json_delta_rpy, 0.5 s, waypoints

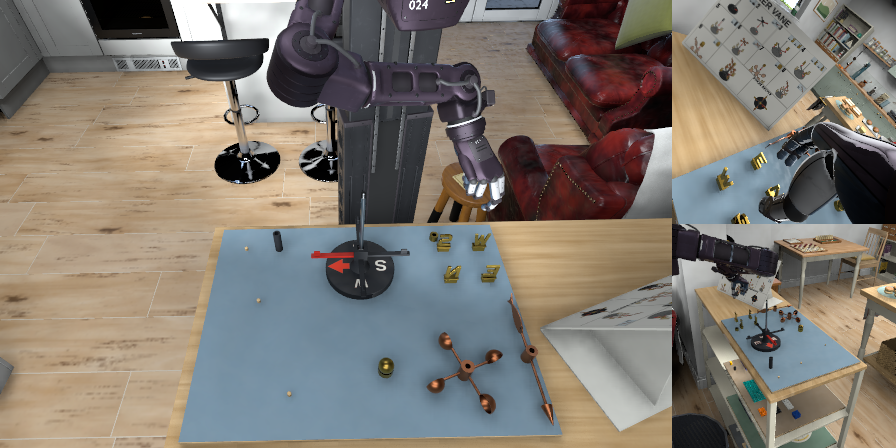R 413 15 180, -2 4 -100, 96 28 -1, 44, tips 13 11 105, 20 67 106, 5 67 105, -8 34 55, -18 33 50. Base. Camera 907 -346 721, -66 13 -74, 20 98 -1

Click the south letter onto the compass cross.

{"arm": {"position": {"x": -12.6, "y": 21.6, "z": -12.4}, "rotation": {"roll": -2.6, "pitch": -1.1, "yaw": -5.6}, "thumb": {"thumb_x": 0.2, "thumb_y": 0.6, "thumb_z": 0.0}, "middle": {"middle_x": 0.0, "middle_y": 0.9, "middle_z": 0.1}, "little": {"little_x": 0.5, "little_y": -0.1, "little_z": -0.5}}, "base": {"forward": -0.1, "left": 0.1, "turn_left": 0.0}}
